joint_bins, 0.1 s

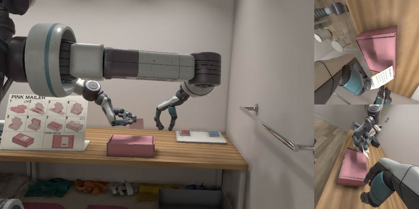R joints 102 84 -92 89 125 -62 -74, 604 -566 937, 0 0 -100, 41 91 0, 31, tips 21 32 153, 30 83 155, 6 83 154. L joints 115 4 -113 92 -36 22 -11, 579 -400 979, 18 -97 -15, 66 1 75, 0, tips 22 -50 153, 25 -66 155, 9 -56 79. Torso joints 476. Base. Camera -953 -530 1329, 98 1 -17, 1 -100 3

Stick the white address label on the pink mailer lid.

128 128 128 128 128 128 128 67 128 128 128 128 128 128 128 128 128 128 128 128 128 128 128 128 0 128 130 129 128 126 129 128 128 128 128 128 128 128
